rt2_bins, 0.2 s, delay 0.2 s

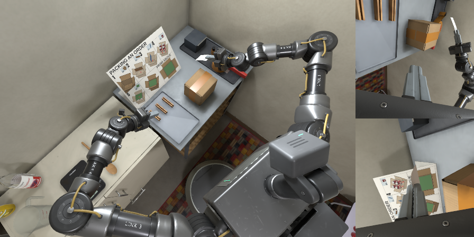R 659 -321 215, 84 17 -52, -51 -9 -86, 0. L 550 113 254, 4 -82 -57, 2 -57 82, 0. Base. Camera 219 216 1036, 30 -20 -93, -62 -79 -2

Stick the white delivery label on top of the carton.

0 115 138 131 128 128 128 253 128 128 128 128 128 128 255 128 128 128
